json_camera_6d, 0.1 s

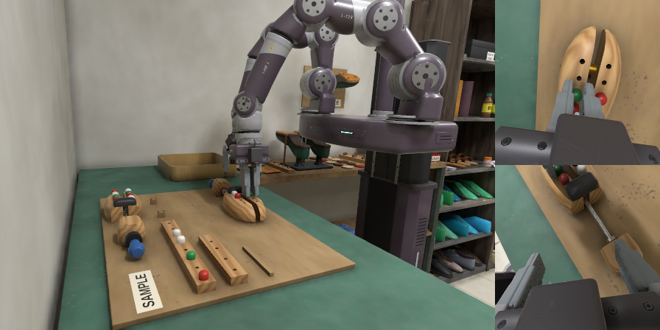R -15 18 990, 1 88 -48, -100 -1 -5, 94. L 7 69 833, 3 100 7, -91 5 -41, 14. Base. Camera 298, 3 -98 -19
{"right": {"position": [-0.015, 0.018, 0.990], "rotation": [0.053, -0.477, -0.877, -0.999, -0.015, -0.052], "gripper": 0.094}, "left": {"position": [0.007, 0.069, 0.833], "rotation": [0.412, 0.051, -0.910, -0.911, 0.052, -0.410], "gripper": 0.014}, "base": [0.000, 0.000, 0.000]}

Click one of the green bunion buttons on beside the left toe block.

{"right": {"position": [-0.016, 0.019, 0.990], "rotation": [0.053, -0.477, -0.877, -0.999, -0.015, -0.052], "gripper": 0.094}, "left": {"position": [0.007, 0.071, 0.833], "rotation": [0.413, 0.051, -0.910, -0.911, 0.050, -0.410], "gripper": 0.000}, "base": [0.000, 0.000, 0.000]}
